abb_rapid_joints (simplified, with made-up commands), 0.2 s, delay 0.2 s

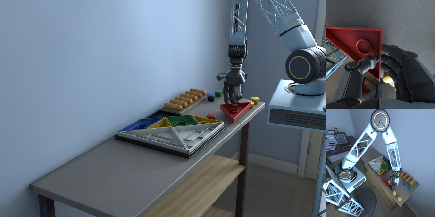R joints 26 37 -22 127 35 24 -22, 416 -347 56, -2 3 -100, 57 -82 -3, 0, tips 0 -13 176, 30 8 178, 0 9 178, -30 9 177. Torso joints 595. Camera -6 1749 805, 34 -87 -35, -93 -36 0
MoveAbsJ [25.7,37.4,-21.8,126.9,35.1,23.6,-21.5], v10, fine, tool0;
g_MoveTo 0.0;
Set_thumb [0.0,-13.1,175.7];
Set_index [30.3,8.3,177.6];
Set_middle [0.0,8.7,178.2];
Set_ring [-30.3,9.3,177.4];
Set_torso [595.2];

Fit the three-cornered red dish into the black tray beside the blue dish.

MoveAbsJ [16.7,32.7,-28.6,126.0,31.0,30.5,-10.8], v200, fine, tool0;
g_MoveTo 0.3;
Set_thumb [0.0,13.2,161.1];
Set_index [30.3,-5.1,171.5];
Set_middle [0.0,-6.0,171.5];
Set_ring [-30.3,-3.2,172.0];
